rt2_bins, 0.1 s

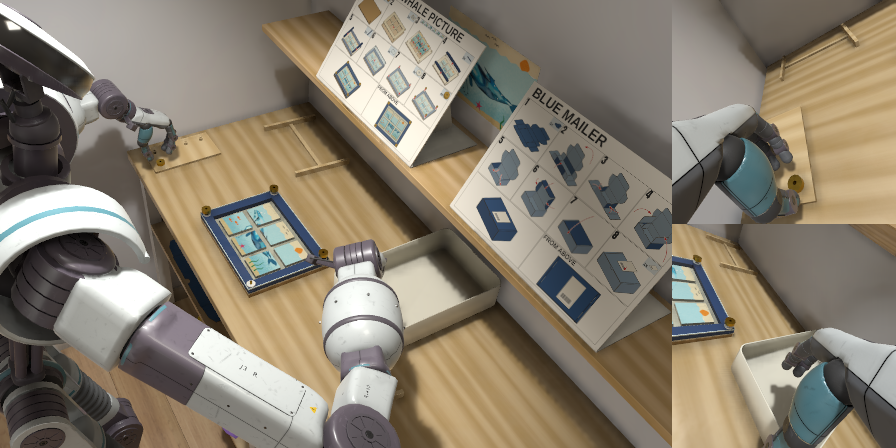R 618 -120 134, 0 0 -100, 82 58 0, 110, tips 22 -7 153, 34 123 155, 9 123 155. L 422 687 59, 0 0 -100, -96 -28 0, 38, tips 21 -29 153, 34 -87 155, 9 -87 154. Base. Camera -26 -972 1342, 40 61 -68, 86 -51 5

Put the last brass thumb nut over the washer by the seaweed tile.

0 128 128 128 128 128 128 20 128 128 128 128 128 128 128 128 128 127 129 122 128 128 128 174 128 128 128 128 128 128 128 128 128 128 128 128
